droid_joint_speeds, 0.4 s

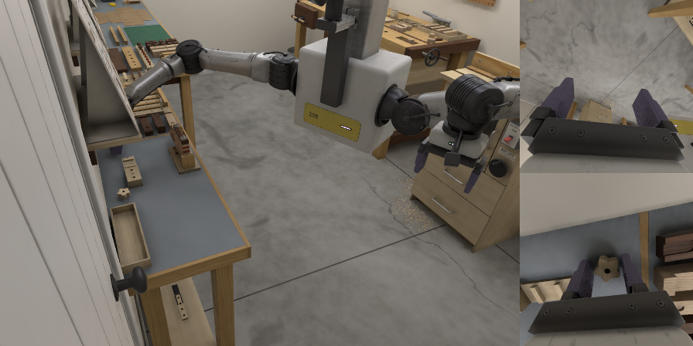R joints 91 77 -108 79 -95 59 -150, 507 -638 23, 25 -12 -96, -43 -90 0, 46. L joints 10 114 11 124 122 -94 35, 322 410 316, 0 0 -100, 0 -100 0, 94. Torso joints 360. Base. Camera 1080 531 784, -62 -52 -59, -65 76 2

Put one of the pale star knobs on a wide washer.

[0.14, -0.05, 0.09, -0.08, 0.05, 0.44, 0.32, 0.50, 0.00, 0.00, 0.00, 0.00, 0.00, 0.00, 0.00, 0.00, 0.000, 0.000, 0.000, 0.000]
